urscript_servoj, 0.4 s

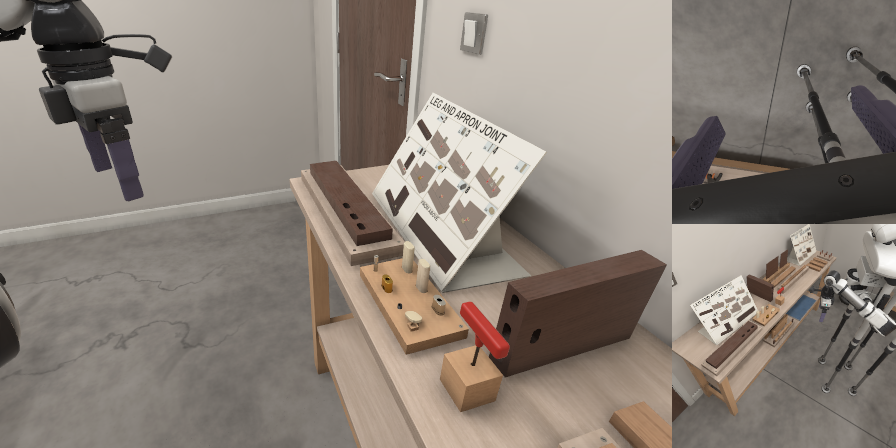R joints -113 93 56 131 64 113 156, 435 235 299, 0 0 -100, 0 -100 0, 110. Torso joints 649. Base. Camera 328 -309 507, 57 64 -52, 74 -67 -2
servoj([-1.9766, 1.6241, 0.9740, 2.2913, 1.1097, 1.9677, 2.7161])
rq_move(0)
set_torso([0.649])
set_base([0.000, 0.000, 0.0000])

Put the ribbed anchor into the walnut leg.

servoj([-1.9691, 1.6244, 0.9837, 2.2856, 1.1166, 1.9662, 2.7165])
set_base([0.010, 0.003, 0.0000])
